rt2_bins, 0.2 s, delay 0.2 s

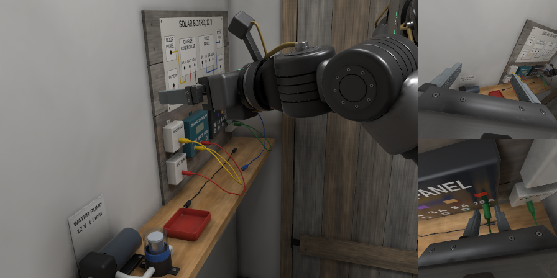R 687 -458 144, 66 -1 -75, 1 -100 3, 32. L 448 430 446, 90 -41 -15, -41 -91 -1, 110. Base. Camera 210 959 553, 36 -88 -31, -93 -36 -6

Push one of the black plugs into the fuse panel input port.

0 119 129 138 128 128 127 182 128 128 128 128 128 128 0 128 128 128
